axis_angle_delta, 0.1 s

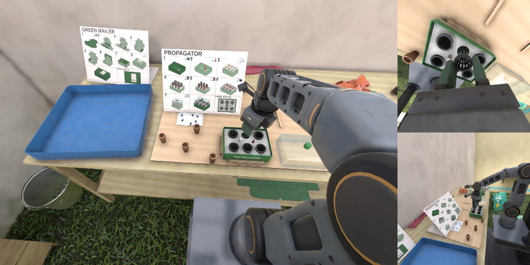R 372 13 103, 6 5 -100, 64 -77 0, 35. Base. Camera 13 171 553, 59 3 -81, 6 -100 0

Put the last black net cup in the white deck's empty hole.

position: 0.0 0.0 -0.4; gripper: 3.3
